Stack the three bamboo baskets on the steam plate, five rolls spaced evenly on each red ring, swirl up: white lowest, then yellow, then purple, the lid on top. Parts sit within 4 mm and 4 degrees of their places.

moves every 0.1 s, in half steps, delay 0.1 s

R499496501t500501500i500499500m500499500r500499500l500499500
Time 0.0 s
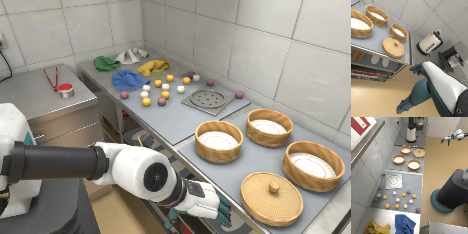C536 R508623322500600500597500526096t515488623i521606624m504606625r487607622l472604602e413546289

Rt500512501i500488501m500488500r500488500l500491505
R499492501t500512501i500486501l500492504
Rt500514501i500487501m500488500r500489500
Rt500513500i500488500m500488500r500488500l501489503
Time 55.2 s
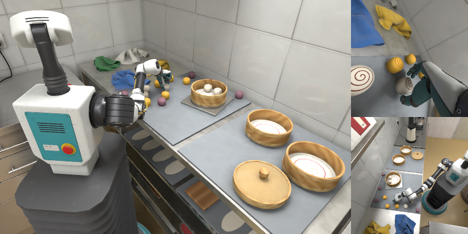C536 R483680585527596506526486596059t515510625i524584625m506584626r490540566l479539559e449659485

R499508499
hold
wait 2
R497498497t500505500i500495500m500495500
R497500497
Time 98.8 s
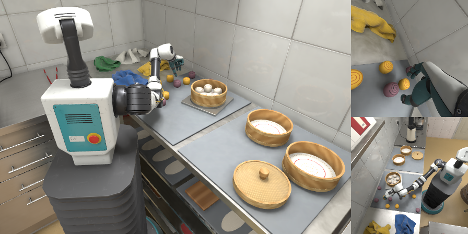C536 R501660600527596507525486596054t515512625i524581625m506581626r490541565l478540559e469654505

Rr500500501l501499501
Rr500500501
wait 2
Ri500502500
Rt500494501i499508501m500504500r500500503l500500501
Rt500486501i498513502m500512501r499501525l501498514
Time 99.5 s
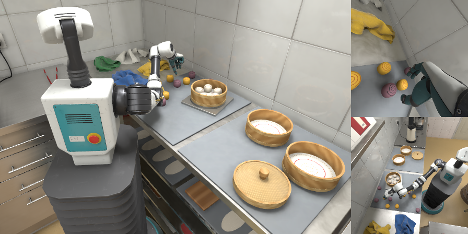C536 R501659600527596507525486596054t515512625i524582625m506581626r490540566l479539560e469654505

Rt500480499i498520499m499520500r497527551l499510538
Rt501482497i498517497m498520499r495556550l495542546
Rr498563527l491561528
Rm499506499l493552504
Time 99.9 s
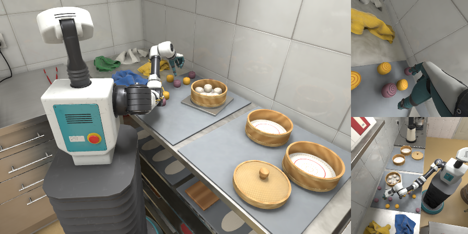C536 R501659600527596507525486596096t515491624i521604625m505603626r486578622l476563607e469654505

Rt500498500i500501500r502517498l499523495
Rl501509496
Rl501505498
Rr500501500l500504498
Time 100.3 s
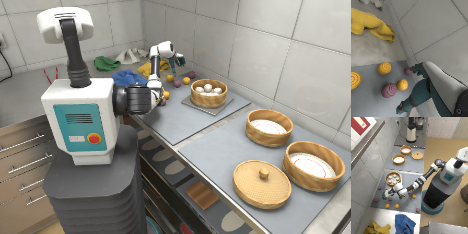C536 R501659600527596507525486596096t515487623i521606624m504606625r488606622l472600605e469654505

Rl500502499 B498503496
B491511484
B483522469
B477530458
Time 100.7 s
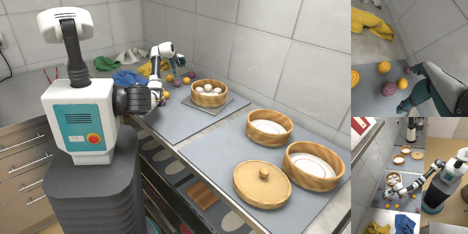C536 R505660596527596506528486595096t515488623i521606624m504606625r488607622l472604602e469654499

B476531457
B480525466
B488515480
hold
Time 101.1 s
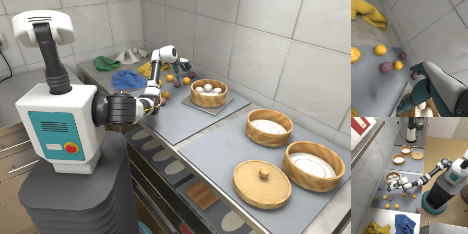C536 R509657574528596504538485591096t515488623i521606624m504606625r488607622l472604602e466654486

R512510510499502501500
hold
R499496499
hold
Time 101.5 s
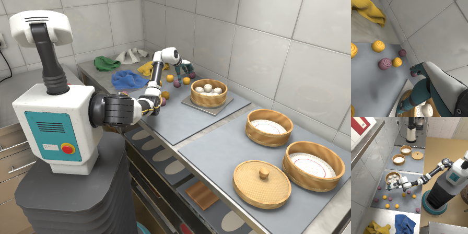C536 R512660576527596503539486591096t515488623i521606624m504606625r488607622l472604602e466654486

hold
hold
hold
hold
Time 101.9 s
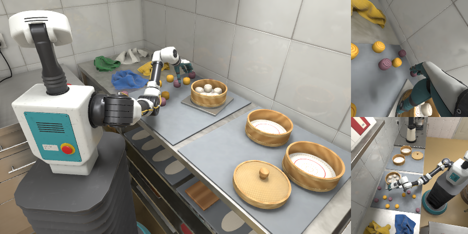C536 R510659575528596503539486591096t515488623i521606624m504606625r488607622l472604602e466654486

hold
R503486492t500505501i500498501m500497500r500498500l500498501
R512476481501504499500t500516501i500488501m500487500r500488500l500491505
R529472461503510500500t500516501l500492504
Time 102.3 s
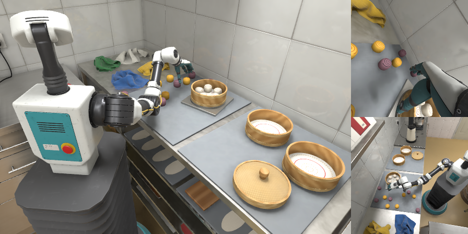C536 R512658575528596503539486591096t515491624i521604625m504604625r488605622l472603603e467654486

R548478443504520502500t500513500i500488500m500488500r500489500l500494503
R563484430507528502500t500512500i500489500m500488500r500489500l500492503
R570488423508536500500t500507500i500488500m500488500r500489500l500492503
R570490420508540500500t500506500i500489500m500489500r500489500l500491502
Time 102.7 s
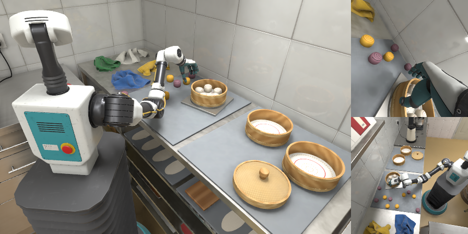C536 R522655564527596503552483584062t515509624i521587626m504587625r488589622l472592608e474659480

R569492421508540500500t500504500i500495500m500495500r500496500l500494500
R570494420508540500500i500497500m500497500r500495500l500496500
R569496421508540500500t500503500i500498500l500496500
R570496420508540500500t500501500i500499500
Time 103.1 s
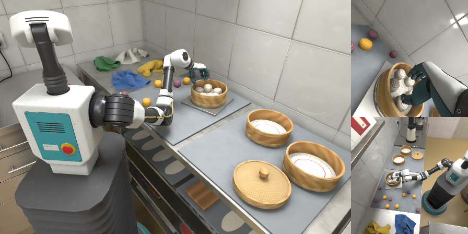C536 R535654548528596501572478566050t515514624i521579625m504579625r488581622l472584609e484663472

R570496423508540500500t500503500i500498500m500499500
R570494423508540500500t499500500i500501500
R570494423508540500500i500501500
R570496420508540500500t500499500i500501500
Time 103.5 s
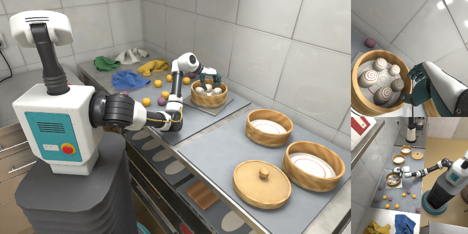C536 R550654533527596500587475543047t515516624i521578625m504578625r488579622l472581610e495663463

R570496420508540500500
R570496420510540502500
R569494421510540502500
R569496421508540500500
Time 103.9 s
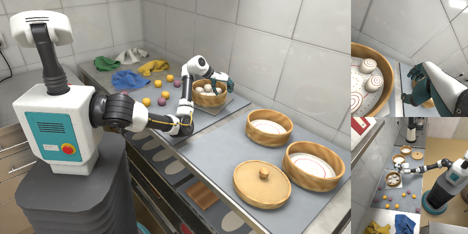C536 R564654518526597499595474516048t515515624i521579625m504578625r488579622l472581610e507660452

R570496423508540500500
R571498421508540500500
R570500423508538500500
R566504424508536500500
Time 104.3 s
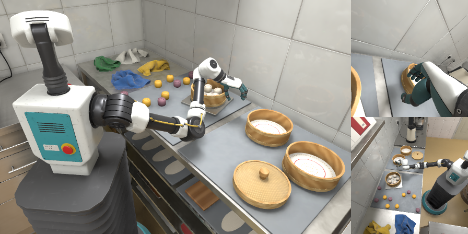C536 R578654503525597498596475489048t515515624i521579625m504578625r488579622l472581610e517654441

R563508427506530500500
R548514443503520500500
R532518461503510500500
R512514481
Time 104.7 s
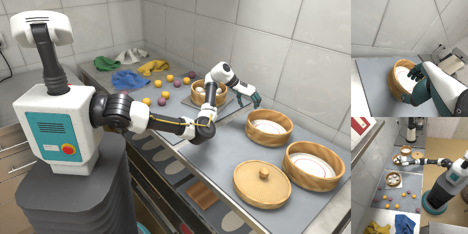C536 R589657491524597497593476471048t515515624i521579625m504578625r488579622l472581610e523648430

R502504493
hold
hold
hold
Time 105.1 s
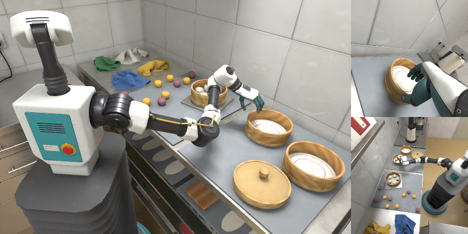C536 R590659489525597498592476470048t515515624i521579625m504578625r488579622l472581610e524647428

R499510499t500505500i500495500m500495500r500495500l500496500
R499524499499500499500
R497544497t500505500i500495500m500495500r500495500l500496500
R497552500t500504500i500495500m500495500r500494500l500496500
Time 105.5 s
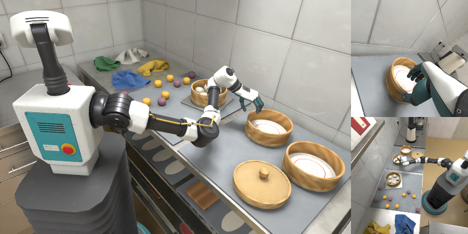C536 R591662489525597497592476470040t515519624i521574626m504574625r488575622l472577610e524648427

R496556498t500504500i500495500m500495500r500494500l500496500
R497550500t500504500i500495500m500495500r500494500l500496500
R496536498t500504500i500494500m500495500r500494500l500495500
R497524500t500504500i500495500m500495500r500494500l500495500
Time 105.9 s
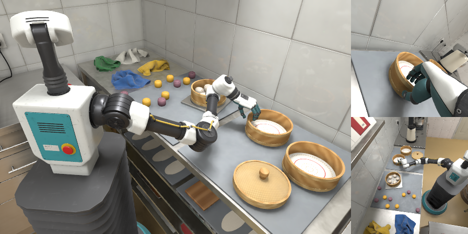C536 R591672489525597497592475470031t515523624i521569626m504568625r488568622l472573610e522652426

Rt500504500i500494500m500495500r500494500l501495500
R499500499t500505500i500494500m500495500r500494500l501494500
Rt500505500i500494500m500495500r500494500l500494500
Rt500505500i500494500m500495500r500494500l500494500
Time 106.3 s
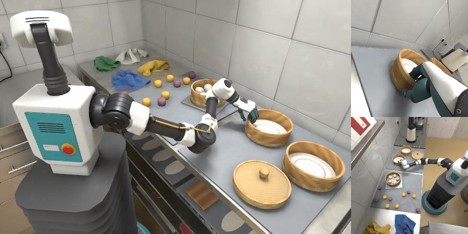C536 R591675489525597497592475470017t515529625i521561626m504561625r488560622l473565610e521653426

Rt500505500i500494500m500495500r500494499l500494500
Rt500505500i500494500m500495500r500494499l500494500
Rt500505500i500494500m500495500l500494500
Rt499501500i500499499m500495500l500494500
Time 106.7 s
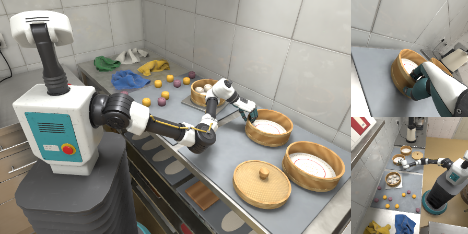C536 R591675489525597497592475470006t516534625i521555626m504555625r488552621l472558610e521653426

Rt500509497i499493497m500499499r500497500l500493500
Rt502523491i499486494m500497497
Rt504536482i498479490m500494495l501497499
Rt504537480i498477489m500493496r500498500l502497499
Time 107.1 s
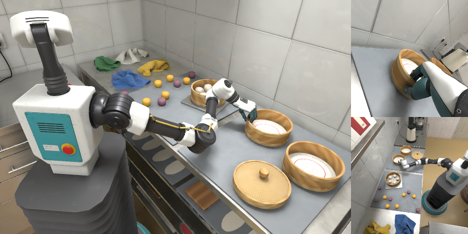C536 R591675489525597497592475470002t516536624i521554626m504551623r488550622l472552610e521653426

Ri497476488r501495498l501496498
R496494498r501494497
R496486498i497475488
R497478497l500498499
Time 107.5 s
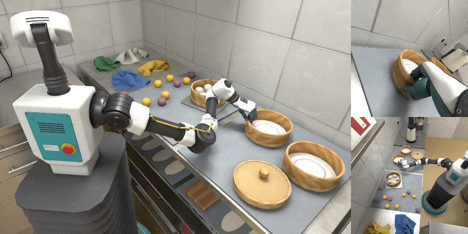C536 R590675489525597497592476470000t517538624i521555626m504550623r488548621l473550609e521653426

R499464499
R499452499
R496436498
R496422498t501535482i497474487m501495498r501497498
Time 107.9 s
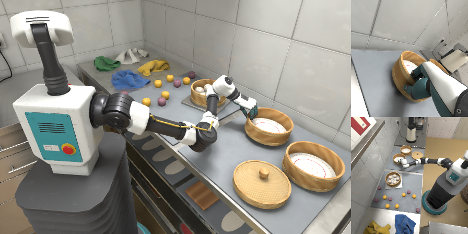C536 R591670489525597498592476470000t518538624i521555626m504550623r488548621l472550609e522651426

R496416498
R496424498
R496440498
R499456499
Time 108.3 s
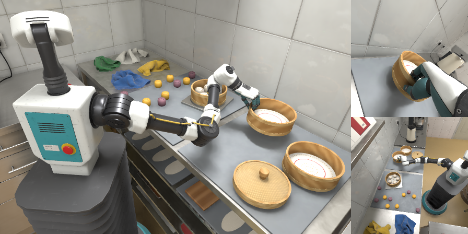C536 R590654489525597498592476470000t518537624i522555626m504550623r488548621l472550609e524646430

R499474499
R499486499499500499500
R496492498
Rt500535481r500498499l501499500
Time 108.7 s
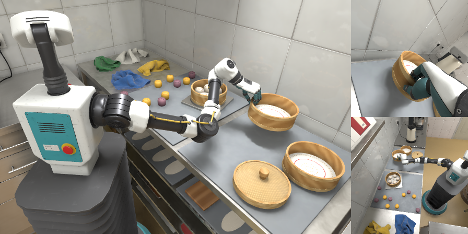C536 R591650489525597497592476470000t518537624i522555626m504550623r488548621l472550609e524645432

R496494498499500499500
hold
hold
hold
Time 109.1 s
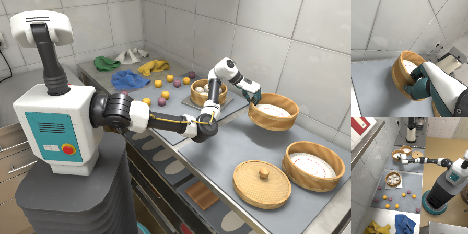C536 R590650489525597497592476470000t517537624i522555626m504550623r488549621l473551610e524646433

R493486501
R487478507
R475474521t499535482r501496498l501497499
R462476536499498499500
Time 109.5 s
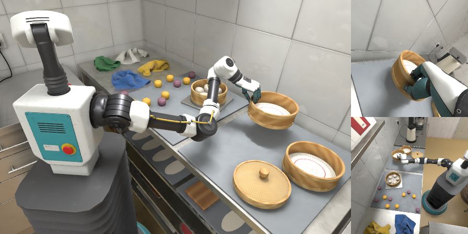C536 R589648491525597497592476470000t517537624i522555626m504550623r488549621l473551610e522647437

R446476554499494499500
R435476565499490499500
R424478574500488497500
R419480580500488497500
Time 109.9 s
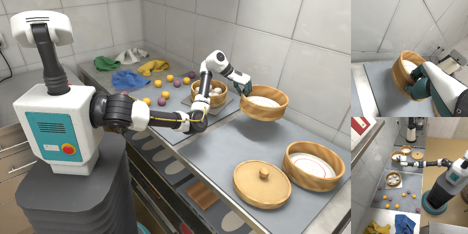C536 R577644503525597498594475475000t517537624i522555626m504550623r488548621l473551609e512652453

R416482583499488496500
R416484583497488497500
R416484583499488499500
R417486581500490497500
